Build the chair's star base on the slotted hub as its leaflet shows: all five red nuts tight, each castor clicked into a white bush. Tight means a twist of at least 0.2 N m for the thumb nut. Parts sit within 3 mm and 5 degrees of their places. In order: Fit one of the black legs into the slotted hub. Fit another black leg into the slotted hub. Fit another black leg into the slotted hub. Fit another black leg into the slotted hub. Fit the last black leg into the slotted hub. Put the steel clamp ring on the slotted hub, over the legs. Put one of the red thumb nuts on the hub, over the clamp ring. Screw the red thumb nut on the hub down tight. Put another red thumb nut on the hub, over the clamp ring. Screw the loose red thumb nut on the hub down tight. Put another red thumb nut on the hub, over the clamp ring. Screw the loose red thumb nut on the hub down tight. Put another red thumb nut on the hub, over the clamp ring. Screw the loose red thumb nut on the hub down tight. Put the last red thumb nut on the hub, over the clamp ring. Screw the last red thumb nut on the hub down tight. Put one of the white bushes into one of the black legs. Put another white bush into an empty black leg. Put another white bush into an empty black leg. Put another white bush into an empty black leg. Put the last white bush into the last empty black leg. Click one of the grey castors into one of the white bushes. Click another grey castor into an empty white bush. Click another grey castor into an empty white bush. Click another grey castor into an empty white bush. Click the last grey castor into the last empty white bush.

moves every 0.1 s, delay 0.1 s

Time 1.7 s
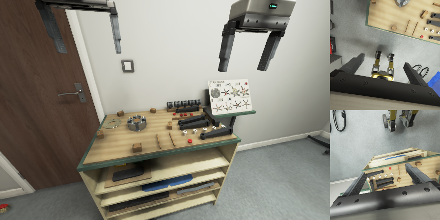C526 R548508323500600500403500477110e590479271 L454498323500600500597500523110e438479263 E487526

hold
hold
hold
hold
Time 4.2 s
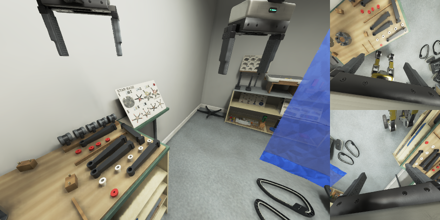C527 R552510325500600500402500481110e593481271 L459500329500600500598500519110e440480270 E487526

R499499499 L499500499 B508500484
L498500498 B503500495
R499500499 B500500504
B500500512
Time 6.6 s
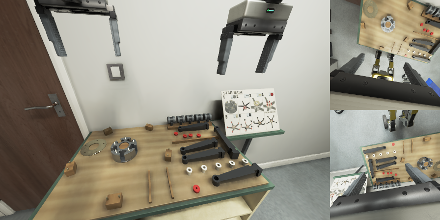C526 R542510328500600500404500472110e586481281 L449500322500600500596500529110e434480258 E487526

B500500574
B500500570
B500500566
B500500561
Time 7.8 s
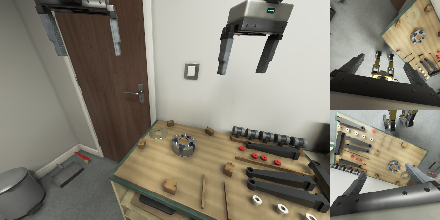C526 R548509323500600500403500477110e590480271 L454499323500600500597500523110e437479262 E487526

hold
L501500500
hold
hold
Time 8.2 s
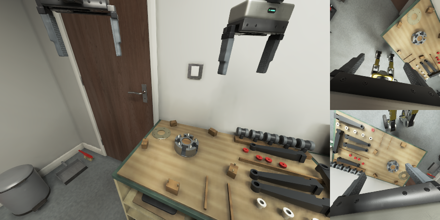C526 R549509323500600500402500478110e591480270 L456499324500600500598500522110e438479263 E487526

E499501
E486510
E459528
E430547
E413558
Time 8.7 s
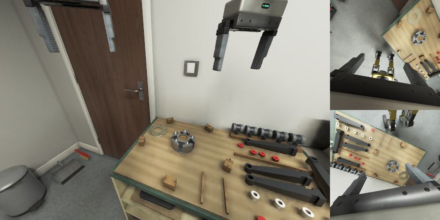C528 R547514324500600500404500473110e591485274 L453504320500600500596500527110e439483259 E482530

E418555
E444537
hold
hold
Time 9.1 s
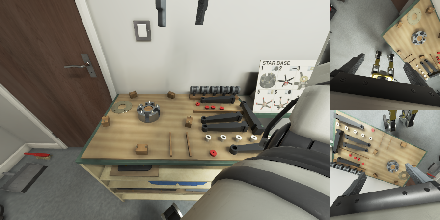C541 R509506335500600500417500444110e568477302 L422496302500600500582500557110e428475239 E464542

hold
hold
hold
hold
L500500497
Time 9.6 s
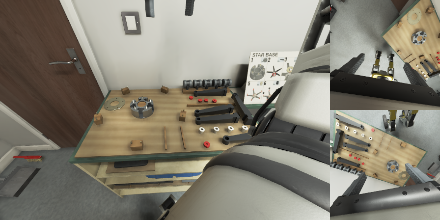C543 R502505336500600500421500439110e563476306 L417495297500600500579500562110e427474234 E462543

L500500494
L499500488
L498500483
L498500477e486493473
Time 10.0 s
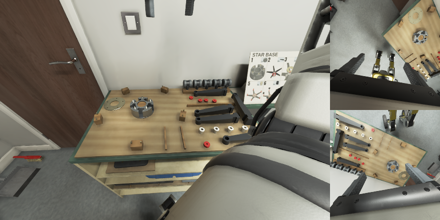C543 R502505336500600500421500439110e563476306 L417495292500600500579500562110e424472228 E462543

L498500473e483494469
L497499469
L497499465
L497500462
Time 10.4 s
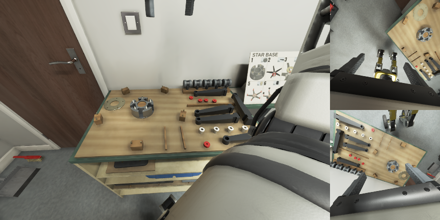C543 R502505336500600500421500439110e563476306 L416495279500600500579500562110e418469212 E462543

L497500461
L497499460e484505464
L497499460
L496500462
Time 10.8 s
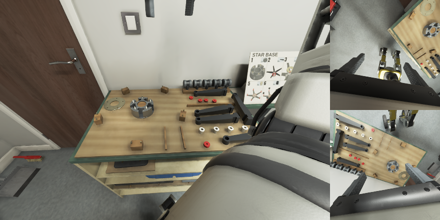C543 R502505336500600500421500439110e563476307 L414495261500600501579500562110e411471196 E462543

L497500464
L497500468
L497500471
L498500476e501504479
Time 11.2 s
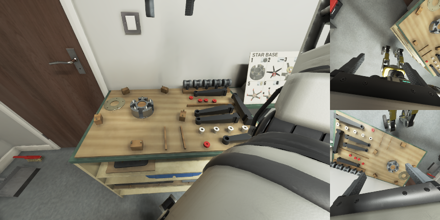C543 R502505336500600500421500439110e563476307 L413495248500600500579500562110e408473186 E462543

L499500482e506500482
L500500490e504500489
L499500496
hold
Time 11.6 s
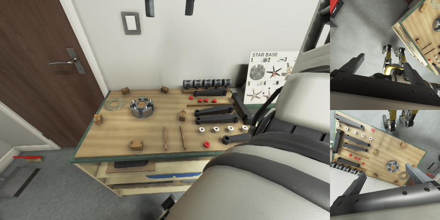C543 R502505336500600500421500439110e563476307 L413495242500600500579500562110e409475178 E462543

hold
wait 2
R501500500500501500500
R502500501500502500500
R503500501501504499500
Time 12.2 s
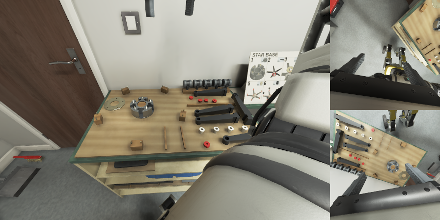C543 R502505336500600500421500439110e563476306 L412495241500600500579500562110e409475178 E462543

R505500501502507499500
R507500502502510498500
R509500503502512498500
R510501503503515498500
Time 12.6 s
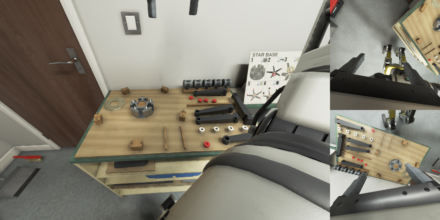C543 R505505337502600502414503449110e564475305 L412495241500600500579500562110e409475178 E462543

R512501503504517498500
R514500503504519498500
R516500504505521498500
R518501504506523498500
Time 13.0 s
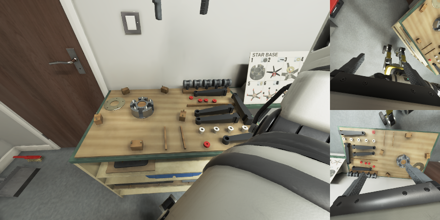C543 R509505338506600506405507471110e566474302 L412495242500600500579500562110e409475178 E462543

R520501504506526498500
R522501504506528498500
R524501504507529498500
R525501503508530499500
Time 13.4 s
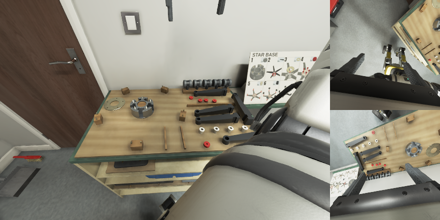C543 R518506340513599512401511510110e570474298 L412495242500600500579500562110e409475178 E462543

R527502502509532500500
R528503502509534500500
R529503501510535500500e514502488
R531503500511536501500e515504488
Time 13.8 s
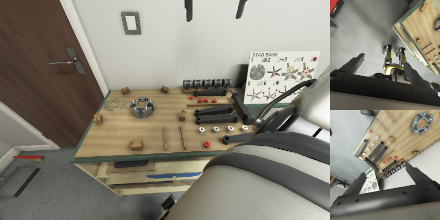C543 R532507341521596517422506562110e577474291 L412495242500600500579500562110e409475178 E462543

R532504499511537502500e515504486
R532506498511538502500e514504485
R532507498512539502500e514504484
R533507497512539503500e514506484
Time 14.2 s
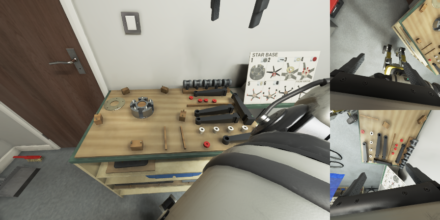C543 R544509340528594519461493592110e582475286 L412495241500600500579500562110e409475178 E462543

R533508495513539503500e515507484
R532511493513539503500e515508484 L501500500
R531512493513539503500e515509484
R531513492513539504500e514510485
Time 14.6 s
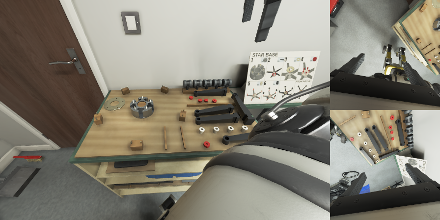C543 R560514338535592518527472592110e591479277 L413495242500600500579500562110e409475178 E462543

R529514491513538504500e515511485
R528516490514538504500e514512486
R526518490513537504500e513513486
R524518489513536504500e512514487
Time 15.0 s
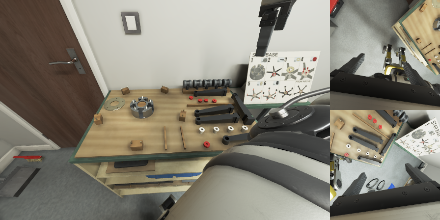C543 R572519334539591515569460561110e596484272 L413495242500600500579500562110e409475178 E462543

R522519489513536503500e512514488
R520520489512535503500e512514489
R517521489512534504500e511515489
R515521489512532504500e510516489
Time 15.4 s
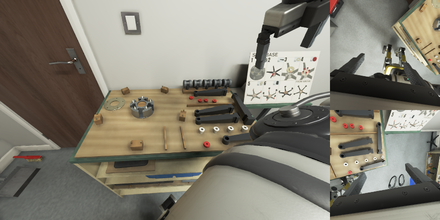C543 R582529329541591511591459501110e603492265 L413495242500600500579500562110e409475178 E462543

R513521489511531503500e510516490
R511521489510530503500e509516492
R509521490510528504500e509517492
R507521490510527503500e508517493
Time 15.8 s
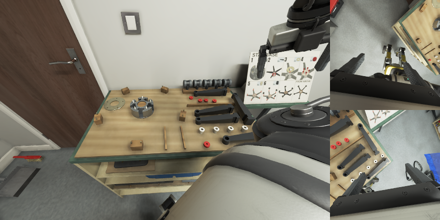C543 R588539324540591507582468453110e607499261 L413495242500600500579500562110e409475178 E462543

R505520491509526503500e507515494
R503519492508524503500e506515495
R502518492508522503500e505515495
R501517493507521503500e505514496
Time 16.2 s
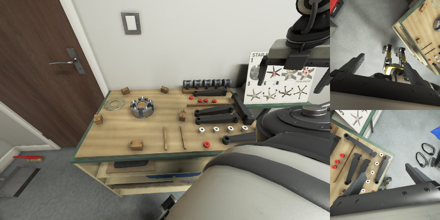C543 R590548320538592505559480422110e610506258 L413495242500600500579500562110e409475178 E462543

R500516494506519503500e504513498
R499515494506518502500e504513497
R498514494506516502500e503512497
R498512495505514502500e503511497
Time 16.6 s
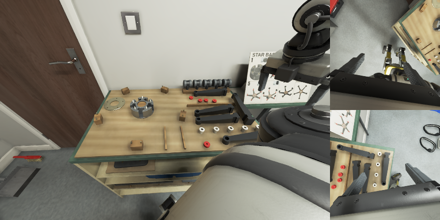C543 R590554318535593504535490407110e611512257 L413495242500600500579500562110e409475178 E462543

R498510496504512502500e502509499
R498509497503511502500e502508499
R498508498503509501500e501505500
R498507498503507501500e501506499
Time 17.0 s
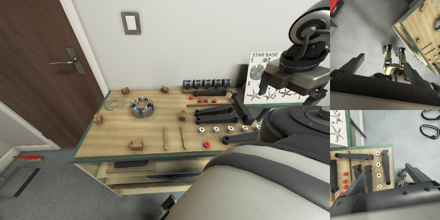C543 R589559316534594503519496402110e612515256 L413495242500600500579500562110e409475178 E462543

R498505498502506501500e501504499
R499503498501504501500e500503500
hold
R500501500500501500500
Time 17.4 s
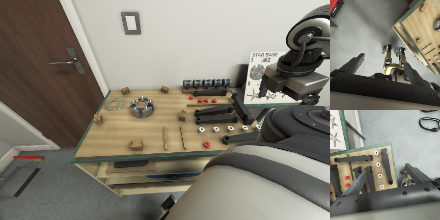C543 R588561315533594503510500401110e613517256 L413495242500600500579500562110e409475178 E462543

hold
hold
hold
R503509500500500500460
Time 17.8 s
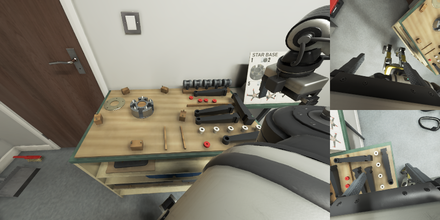C543 R588561315533594503509500400110e613517256 L413495241500600500579500562110e409475178 E462543

R508520500500500500460
R514534501500500500460
R518546501500499500477e500509491
R520551501e501510492
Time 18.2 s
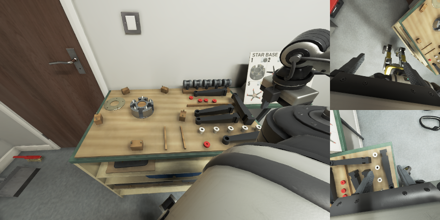C543 R594575316533594503509499400047e613519252 L413495242500600500579500562110e409475178 E462543

R519549501e501508496
R515538500e501507498
R510526500e501504499
R505513500
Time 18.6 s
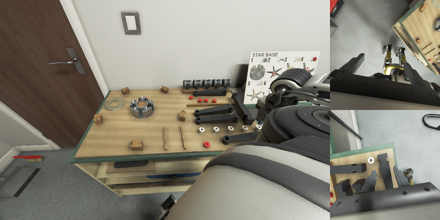C543 R600593316533595503510500400047e613522252 L413495241500600500579500562110e409475178 E462543

hold
hold
hold
hold
R501511501500501500500
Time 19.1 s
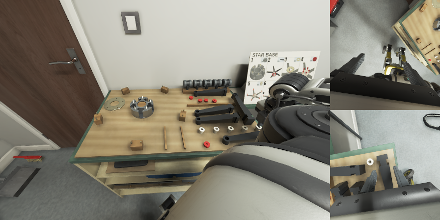C543 R601593316533594503510500400047e613522252 L413495242500600500579500562110e409475178 E462543

R501521502
R500523503
R500520501
R500515500
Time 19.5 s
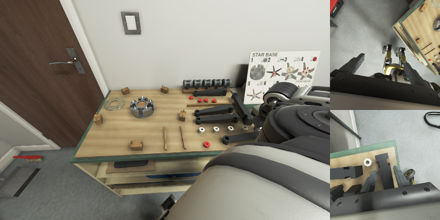C543 R601602317533594503509500400047e614523255 L413495242500600500579500562110e409475178 E462543

R499509500501500500500
R500504500
hold
hold
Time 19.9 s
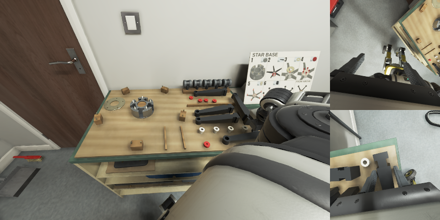C543 R601605317533594503509501400047e614524257 L413495241500600500579500562110e409475178 E462543

R500500500500500500460
R500500500500500500460
R500500500500500500460
R500500500500500500490
R500500500500500500490
R500500500500500500490
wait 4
R500491500e499501497
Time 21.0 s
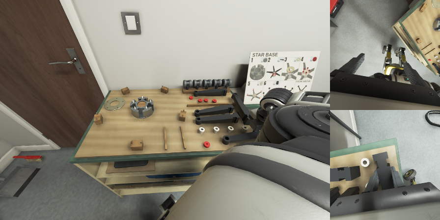C543 R601605317533594503509501400033e614524257 L413495242500600500579500562110e409475178 E462543

R499481502500499500500e499498494
R493472511500491500500e499495499
R485466522500482501500e500496506
R477465532499473501500e501498517
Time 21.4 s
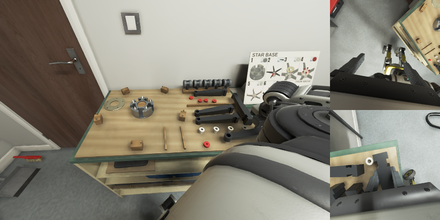C543 R599596320532594506518500402033e614523256 L413495241500600500579500562110e409475178 E462543

R470468538499467501500e502500525
R463475539499462501500e501503531
R456482538499458502500
R451489535499457502500
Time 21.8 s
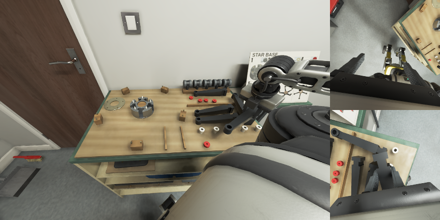C543 R585583336524595520565499424033e614523269 L413495242500600500579500562110e409474178 E462543

R449492533499456501500
R448494532499456501500e492511542
R447496530499456501500
R446497529499455501500
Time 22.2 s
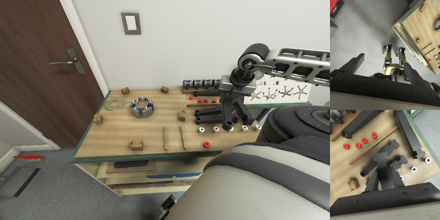C543 R562581351505596527598500481033e610527288 L413495242500600500579500562110e409475178 E462543

R446498527498455500500
R446499527498456500500
R447499526499456499500
R447500525499455499500
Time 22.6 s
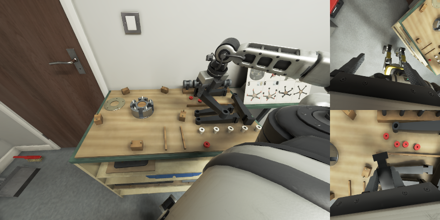C543 R541580361490597523592500540033e603530304 L413495242500600500579500562110e409475178 E462543

R447500524499455499500
R448501524499454499500
R448501523500453498500
R447503521501452498500e442506535
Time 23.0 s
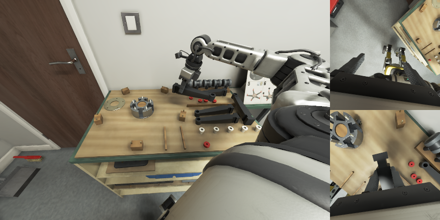C543 R518580372479597509545501589033e586535323 L413495242500600500579500562110e409475178 E462543

R447504520501451498500e438502529
R450506517501451498500
R453509513501451498500
R457512507502453498500
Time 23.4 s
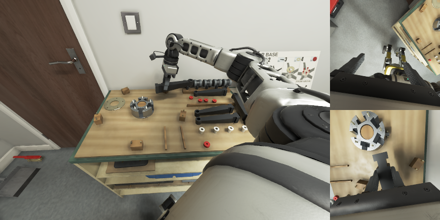C543 R492583381481598492464501593033e551537337 L413495242500600500579500562110e409475178 E462543

R463513501502457499500
R475512498502468499500
R486509497502479499500
R494505497501489500500
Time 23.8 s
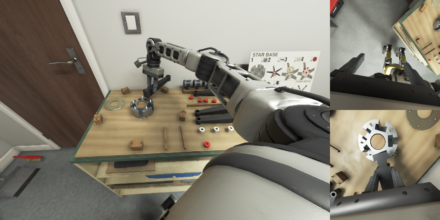C543 R479588382489598485422500562033e535538338 L413495242500600500579500562110e409475178 E462543

hold
R500499500501500500500
R501499501
hold
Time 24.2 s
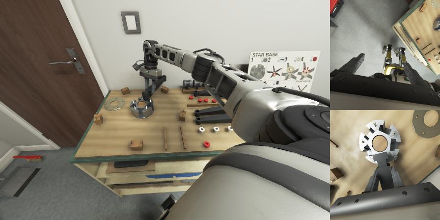C543 R477589381490598485416500554033e533538338 L413495242500600500579500562110e409475178 E462543

hold
hold
R501499502
R502499503500501499500
R502500502
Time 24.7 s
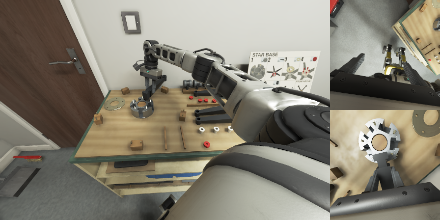C543 R477589382490598486416500555033e533538338 L413495242500600500579500562110e409475178 E462543

R501501501
hold
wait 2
R500500500
R500501500
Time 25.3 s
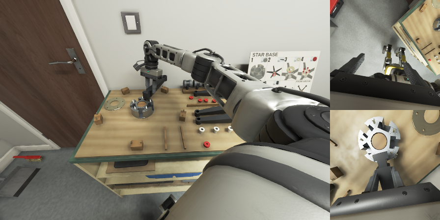C543 R478590382491599486417500555033e532538337 L413495242500600500579500562110e409475178 E462543

R500503500
R500504500
R500504500
R500504499
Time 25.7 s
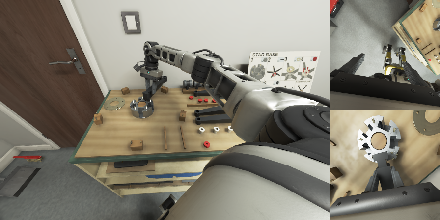C543 R478591382491599486417500555033e532539337 L413495242500600500579500562110e409475178 E462543

R500505499
R500505500
R500505500
R500505500
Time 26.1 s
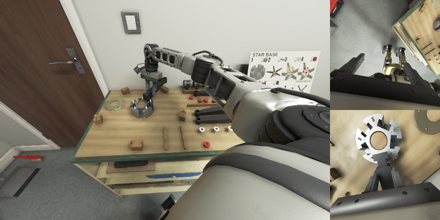C543 R478593382491599486417500555033e532540337 L413495242500600500579500562110e409475178 E462543

R500505500
R500505500
R500505500
R500505500
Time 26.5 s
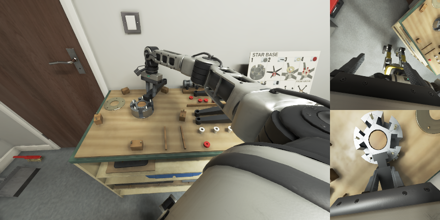C543 R478596382491599486417500555033e532541337 L413495242500600500579500562110e409475178 E462543

R500505500
R500505500
R500505500
R500505501
